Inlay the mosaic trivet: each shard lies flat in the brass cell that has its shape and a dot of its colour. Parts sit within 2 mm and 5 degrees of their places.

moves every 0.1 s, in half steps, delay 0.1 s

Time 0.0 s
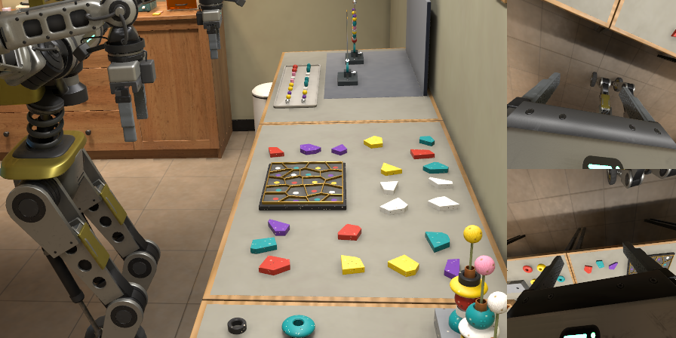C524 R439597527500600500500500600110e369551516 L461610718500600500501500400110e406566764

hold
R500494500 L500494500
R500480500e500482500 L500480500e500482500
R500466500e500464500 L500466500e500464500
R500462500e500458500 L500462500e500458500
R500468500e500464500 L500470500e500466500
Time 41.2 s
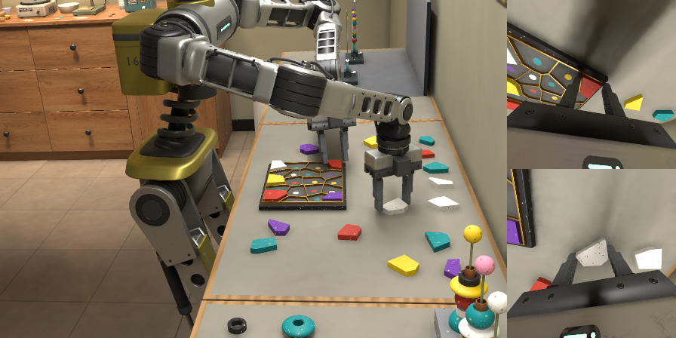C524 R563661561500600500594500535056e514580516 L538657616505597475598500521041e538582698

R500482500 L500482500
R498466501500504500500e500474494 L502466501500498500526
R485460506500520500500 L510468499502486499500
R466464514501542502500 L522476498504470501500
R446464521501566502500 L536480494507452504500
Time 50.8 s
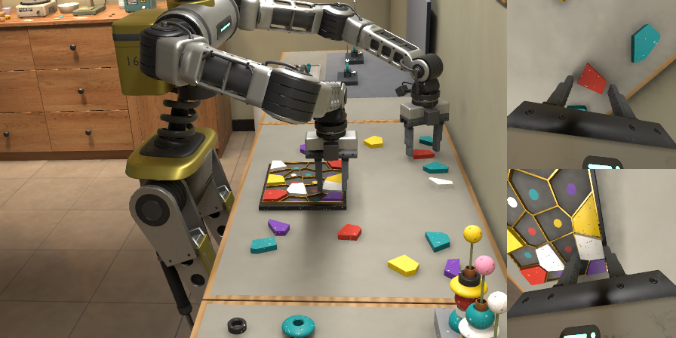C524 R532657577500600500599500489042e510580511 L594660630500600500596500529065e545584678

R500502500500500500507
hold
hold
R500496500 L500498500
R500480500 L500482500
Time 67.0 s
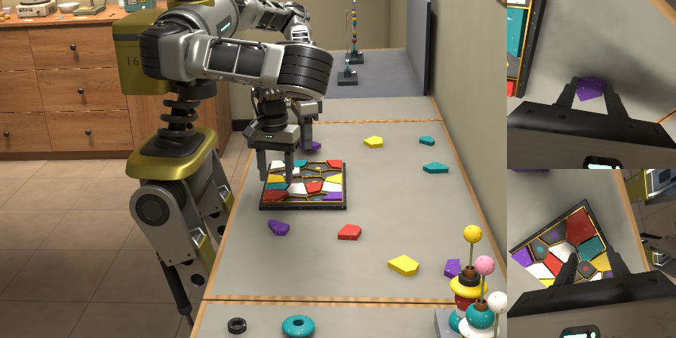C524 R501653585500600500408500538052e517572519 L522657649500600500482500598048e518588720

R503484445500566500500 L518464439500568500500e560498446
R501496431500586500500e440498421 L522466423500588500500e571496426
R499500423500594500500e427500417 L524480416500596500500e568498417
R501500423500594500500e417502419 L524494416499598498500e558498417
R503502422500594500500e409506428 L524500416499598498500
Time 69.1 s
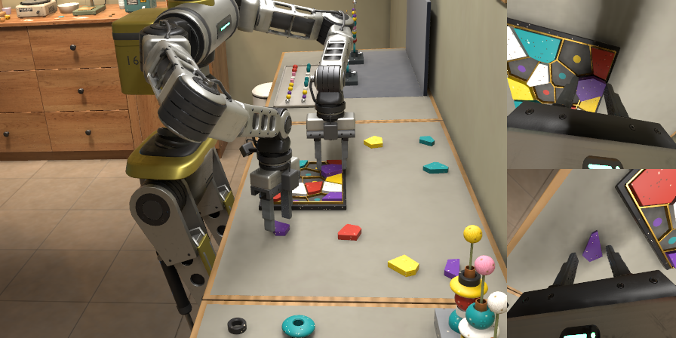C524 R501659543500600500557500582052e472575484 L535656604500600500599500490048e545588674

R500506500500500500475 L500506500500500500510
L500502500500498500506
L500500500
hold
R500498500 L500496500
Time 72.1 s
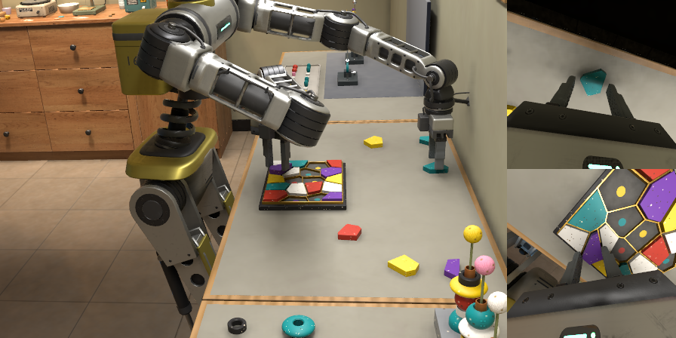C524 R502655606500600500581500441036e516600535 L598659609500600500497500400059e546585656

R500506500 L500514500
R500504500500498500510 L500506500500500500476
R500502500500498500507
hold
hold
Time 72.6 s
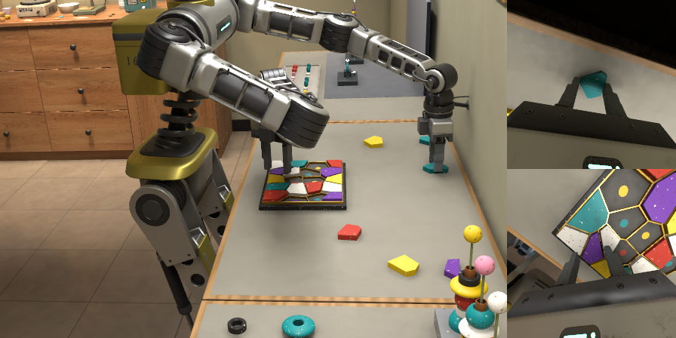C524 R502657606500600500582500442045e515601535 L598661609500600500496500400043e545587655

R500498500
R500486500 L500486500
R499468498500500500518 L498468501
R506462486500488500500 L483458499500484500500
R517468466500472500500 L462458496500464500500
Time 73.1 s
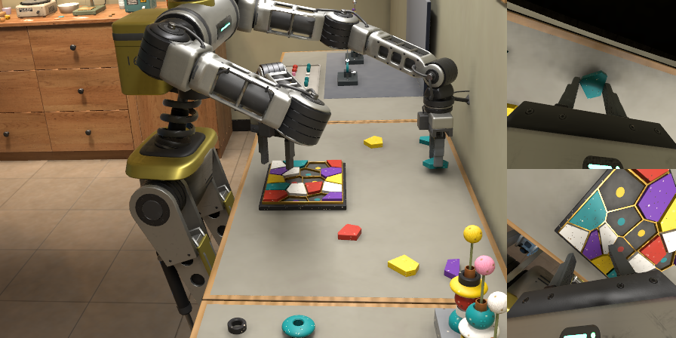C524 R502652605500600500582500443061e516599535 L597657609500600500498500400043e546585657

R528480444500456500500 L438464495500442500500
R536494430500442500500 L421470493501424502500
R540500420498434501500 L413480493501416502500
R541500418498430501500 L409490492501412502500
R543500415500430500500 L404498492501408502500
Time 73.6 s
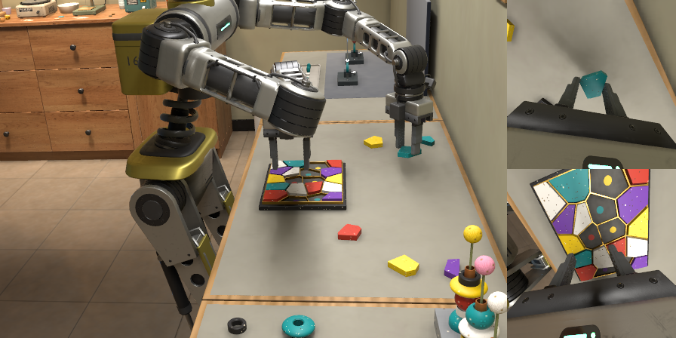C524 R511649588500600500599500490061e513589518 L578649608501600500558500419043e547580671

R544500413500430500500 L402500490500406500500
R544500413500428500500 L402500490500406500500
R544500413499426498500 L402500492499404502500
R544500411498424499500 L402500492499402502500
R545500410498424501500 L400502491500402500500
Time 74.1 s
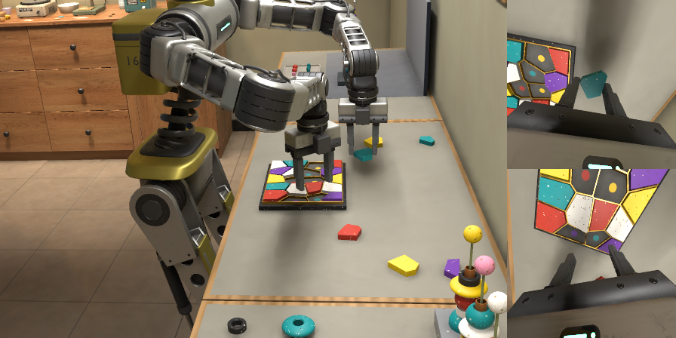C524 R523649564500600500584499555061e499579499 L551648606500600500600500495043e546582677

R545506410500424500500 L399504489500402500500
R545520410500424500500 L400512491501402502500
R541530418498430501500 L409520492501412502500
R530528437498446501500 L430524495500432500500
R518520462499466498500 L456520498500456500500e494522485
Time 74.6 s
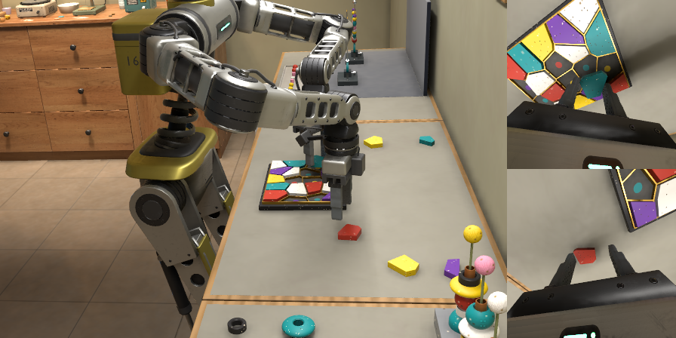C524 R534653540499600500531500595061e488575490 L525652604500600500569500572043e544590674

R508510483499484498500 L481510499501480502500
hold
L502500499500498500500
R501500502
hold
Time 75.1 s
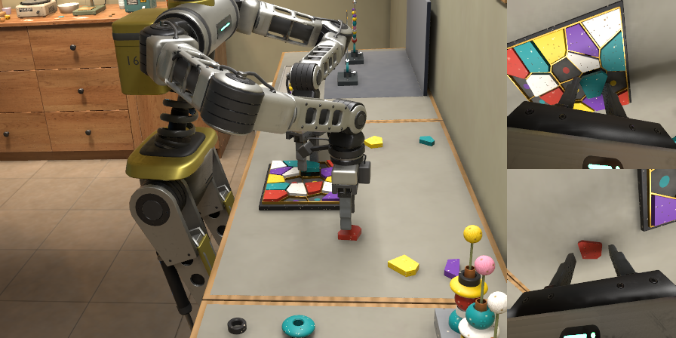C524 R536655536500600500521500598061e487576490 L521654603500600500558500582043e543593672

hold
R499514498 L500506500
R499526498 L501512502
R499526498 L501516502
R500520500 L500516500
R500514500 L498512501
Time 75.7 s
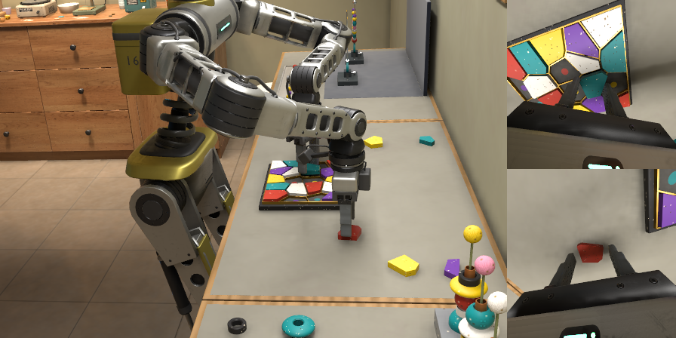C524 R536659536500600500521500598061e487577490 L521656604500600500558500582043e543594672

R500506500500500500476 L500506500500500500510
L502502499500500500506
hold
hold
R500498500 L500496500
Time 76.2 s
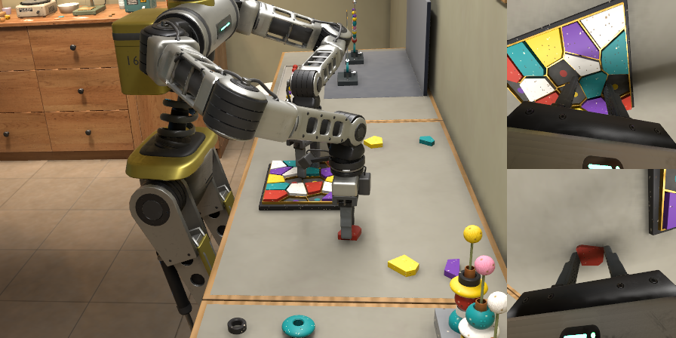C524 R536661536500600500521500598046e488578491 L521658604500600500558500582049e542595672

R500482500 L498482501
R501464502500502500500e499478496 L501466504500502500515
R494460516500520500500 L513460515500508500500
R486464533500544500500 L527464530500518500500
R478464554500568500500 L543478548500528500500
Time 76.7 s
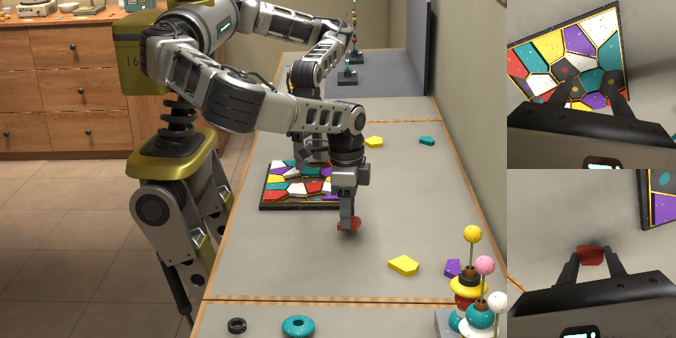C524 R536655538500600500527500596046e487575490 L522651605500600500560500580064e544592674

R473466568501588502500 L553492564500536500500
R471478575501596502500 L559500569500538500500
R469494575500598500500 L561500568500540500500
R469500573502600499500e538514531 L561500568500540500500
R469500573502600499500 L559500569500540500500
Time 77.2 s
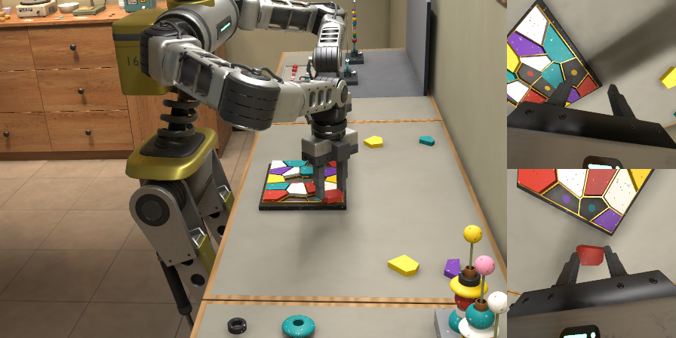C524 R529648556500600499588501548046e494577495 L536649621500600500583500556064e540584693

R469500575500598500500 L559500569502540499500
R469502575500598500500 L561500568502540499500
R471500575502600499500 L561500568500540500500
R469502575502600499500 L559504569500540500500
R469510573500598500500 L559518569500540500500
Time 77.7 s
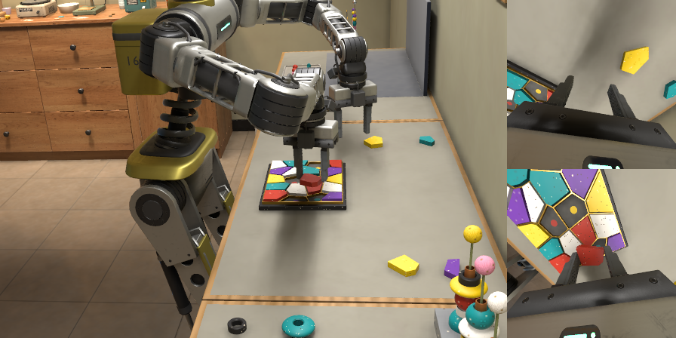C524 R520649576500600500591500458046e505584506 L553649640500600500598500522064e533579708

R472520570500594500500 L558530565500540500500
R478522556502576499500e518538551 L546530552500532500500e491498511
R484518538502554499500 L531522535499522498500
R491510519500528500500 L515510517
L504504505
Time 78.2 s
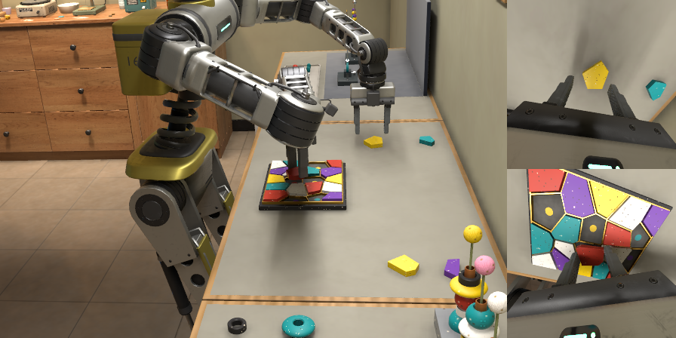C524 R513653593500600500537500407046e512595521 L567655655500600499600500491064e529578713

hold
hold
hold
R500498500500502500500
R500500500 L500506500
R499506498 L500518500
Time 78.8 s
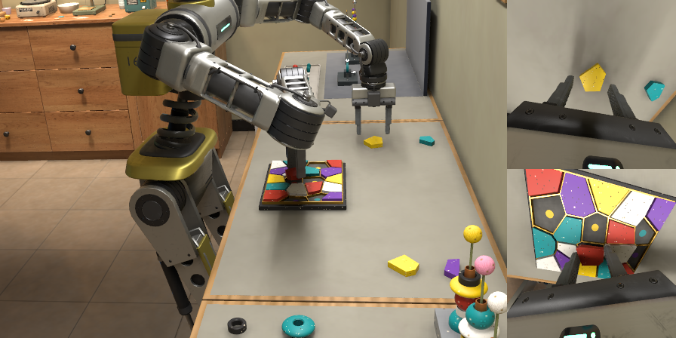C524 R513653594500600500533500405046e512596522 L567655656500600500600500490064e528578713

R498510499 L500522500
R498512501
R500510500 L500506500
R500508500 L500512500
R500506500 L500514500
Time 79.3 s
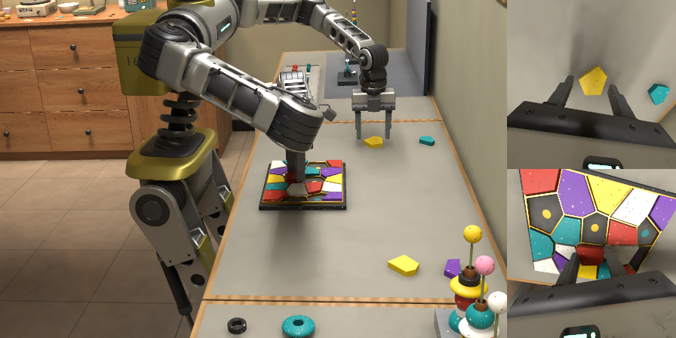C524 R513656593500600500532500405046e512597522 L567659656500600500600500490064e529580713

R500504500 L500510500
R500502500500500500510 L500504500500500500476
R500500500500500500506
R500500500
hold
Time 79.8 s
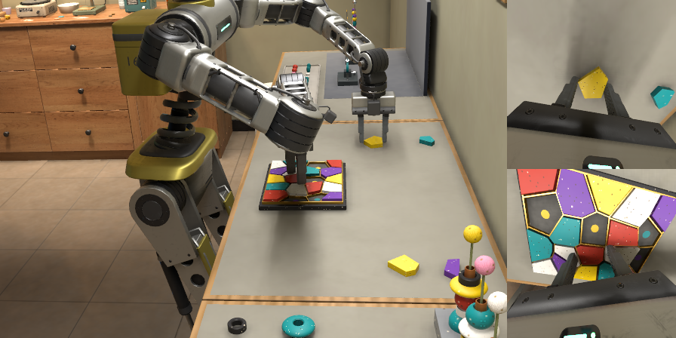C524 R513657593500600500532500405051e511597522 L567661656500600500600500490048e529581712

R500490500 L500490500
R500472500 L500472500
R505464488500500500512 L496462493500508500500
R517466466500498500500 L485466483500522500500
R531476439500496500500 L475468472500540500500
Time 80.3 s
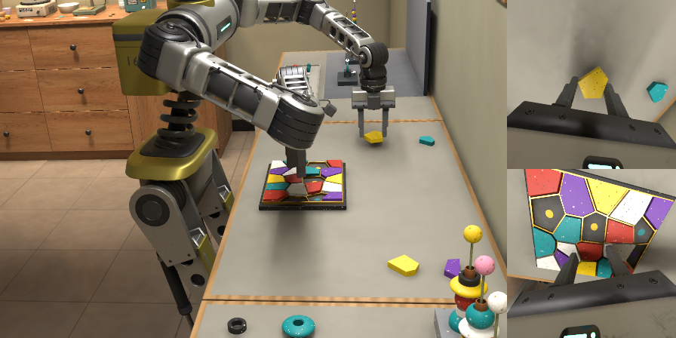C524 R513652593500600500532500405053e512595520 L567656656500600500599500488048e529579713

R543490415500494500500 L464464460502556499500
R551498401500494500500 L458468454502566499500
R554500396500494500500 L455484452501568502500e517492481
R552500396500494500500 L455498452501568502500e520496476
R552500398500494500500 L455500452500568500500e520502474
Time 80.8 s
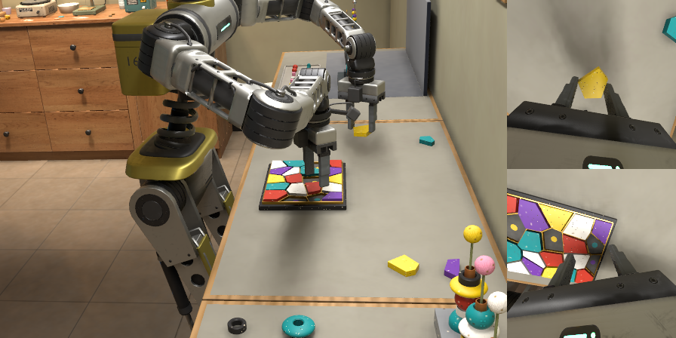C524 R525648569500600500537500407064e500587502 L557648645500600500579500439048e531577710

R552500398500494500500 L454500453500566500500e521500471
R554500396498492501500 L455500452499566502500
R554500396498492501500 L455500452499568502500
R552500398499494498500 L455500452500568500500
R552500398499494498500 L455500452500568500500
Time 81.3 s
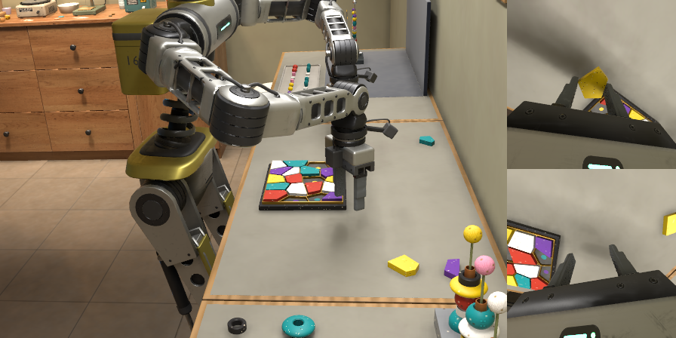C524 R539649541499600500543500410064e488581491 L544648632500600500526500403048e537577702

R552500396500492500500 L455500452500568500500
R552508396500492500500 L455506452500568500500
R552522398498494499500 L455518452500568500500
R546530412498494499500 L461522457498558501500
R534528434 L472520468498542501500
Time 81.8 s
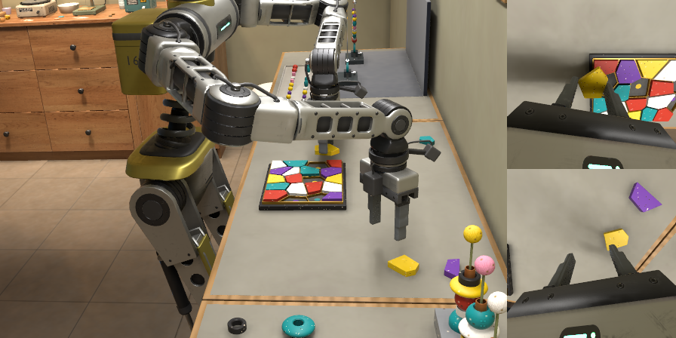C524 R553651512500600500548500412064e486581490 L532650619500600500461501408048e543579688

R521520463500496500500 L482512482500526500500
R506510486
hold
hold
L500500500500500500500
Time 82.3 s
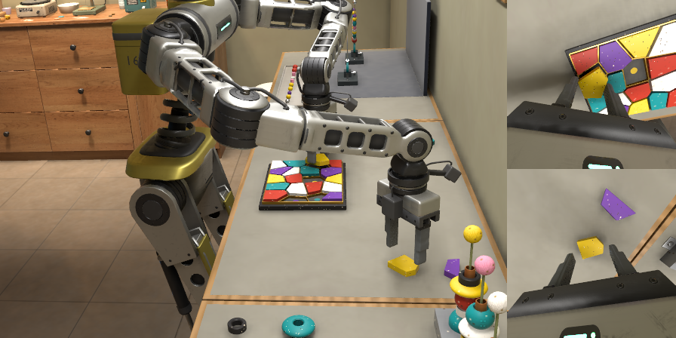C524 R558655502500600500550501414064e489582492 L528653614500600500442500418048e545581682

R502508499 L502502499
R502520499 L502506499
R500522500 L502508499
L502510499
R500506500 L500510500
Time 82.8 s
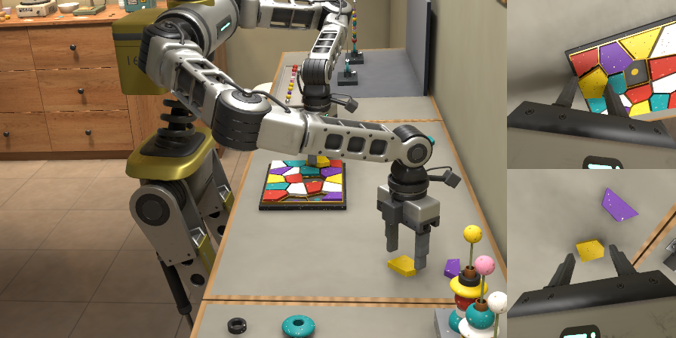C524 R558658502500600500550500414064e490584493 L528654614500600500442500418048e545581682

R500512500 L498508501
R500516500 L499506498
R500510500
R501504502500498500476 L500502500500500500510
L500500500500500500506
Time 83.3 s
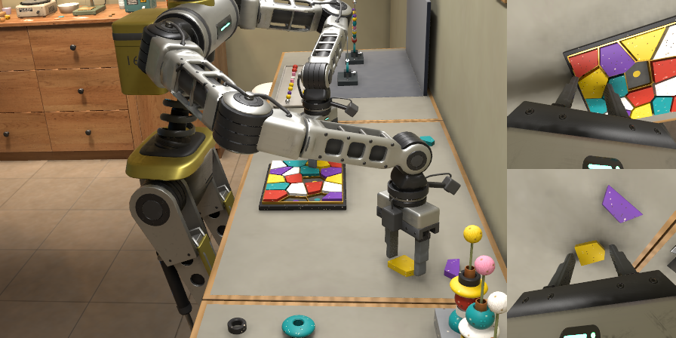C524 R558661502500600500550500414064e490585493 L528656614500600500442500418048e545582681

R500500500
L500500500
R500490500 L500490500
R500472500 L500472500
R495458512500498500500 L510464506500492500495e503472510
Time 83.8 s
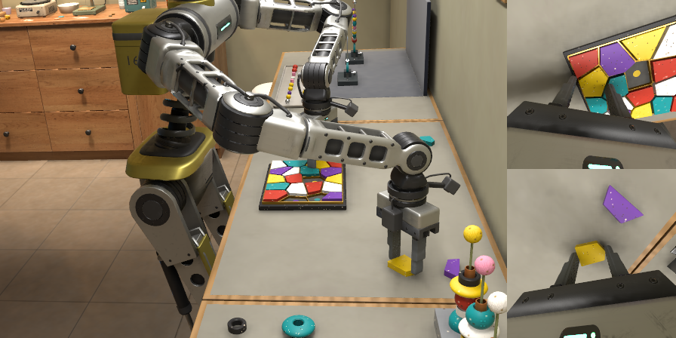C524 R558660502500600500551500414048e490585493 L528656614500600500442500418054e545582682

R486454533500490500500e488474487 L525468516500476500500
R477458558500482500500 L547476528500456500500
R468468586500474500500 L569488539500438500500
R462480600500468500500 L581498544500428500500
R458492603501466502500 L583502545500426500500
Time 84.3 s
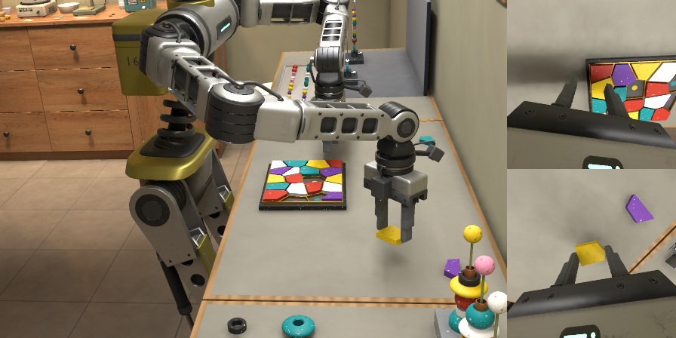C524 R554650514500600500562500421048e487580490 L538648619500600500470500405049e543577689

R458498603501468502500 L584502547500426500500
R460502603500468500500 L584500547500424500500
R460500603500466500500 L585500545500424500500
R458500603501466502500 L583500545500426500500
R458500603501468502500 L583500545500426500500
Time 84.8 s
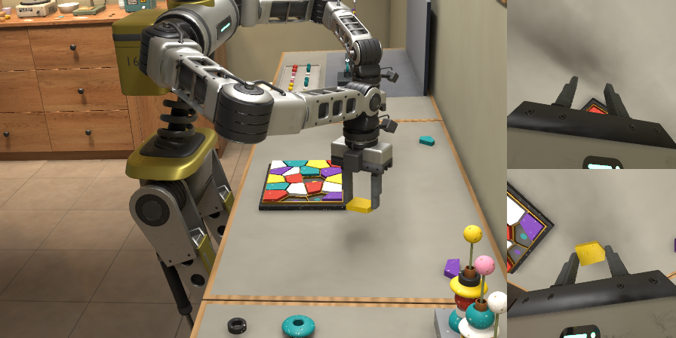C524 R543648543500600499584499445048e492581494 L561649632500600500541500409049e539577698

R461500604502468499500e546508539 L583500545502426499500e498494501
R460500603502468499500e551504548 L583500545501426498500
R460500603500468500500e553510556 L583500545499426498500
R460504603500468500500 L583508545500426500500
R458512603501468502500 L583524545500426500500
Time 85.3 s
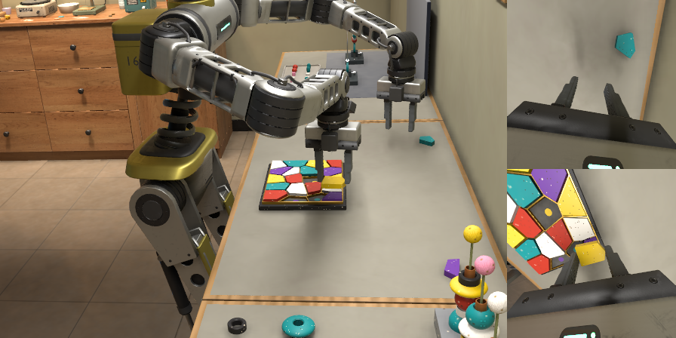C524 R532648572500600500596499473048e505584506 L585649644500600500591500459049e539577698

R465518589501472502500 L573532538499434498500
R475522565502478499500 L554530529501452498500
R484518540502488499500 L532518518501472498500
hold
R499500502500498500500 L502502499
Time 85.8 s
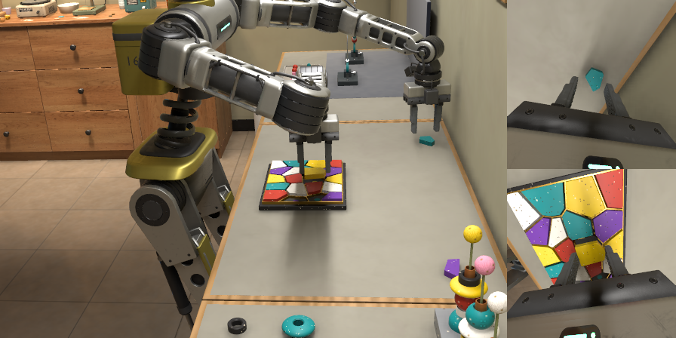C524 R524653593500600500600500496048e515589522 L602655654500600500599500511049e542581690

hold
R500500500 L500500500500500500500
R500502500 L500506500
R500506500 L502518499
R500508500 L502520499
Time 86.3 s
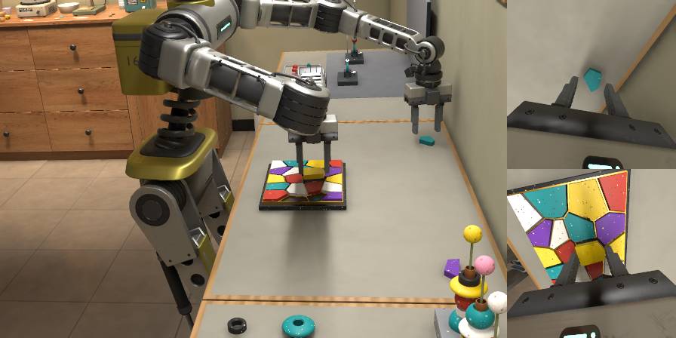C524 R523653593500600500600500497048e515590522 L602656654500600500599500512049e542582690

R500512500 L500510500
R500512500 L500506500
R500508500 L500512500
R500506500 L500514500
L500510500
